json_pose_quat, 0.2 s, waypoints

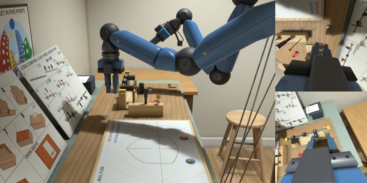R 482 -358 238, 76 -8 -65, -11 -99 0, 40. L 627 -35 121, 0 1 -100, 98 -19 0, 19. Base. Camera 491 1032 475, 3 -95 -32, -100 -3 -1
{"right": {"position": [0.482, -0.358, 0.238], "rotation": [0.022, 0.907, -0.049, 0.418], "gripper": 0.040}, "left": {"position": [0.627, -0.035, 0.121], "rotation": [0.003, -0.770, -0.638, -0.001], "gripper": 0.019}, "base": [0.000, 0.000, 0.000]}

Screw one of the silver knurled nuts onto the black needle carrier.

{"left": {"position": [0.611, -0.088, 0.141], "rotation": [-0.001, -0.661, -0.750, 0.002], "gripper": 0.000}}
